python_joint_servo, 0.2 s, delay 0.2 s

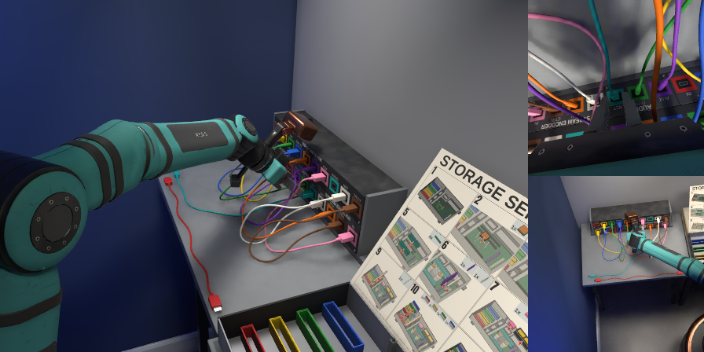R joints 8 13 95 -44 46 69, 862 -224 75, 42 -56 -71, 80 60 0, 24. Camera -97 -401 641, 85 23 -48, 27 -96 2
arm.servo_j([0.138, 0.220, 1.659, -0.763, 0.809, 1.198])
arm.gripper.move(0.024)

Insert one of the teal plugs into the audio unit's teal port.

arm.servo_j([0.089, 0.184, 1.561, -0.702, 0.934, 1.118])
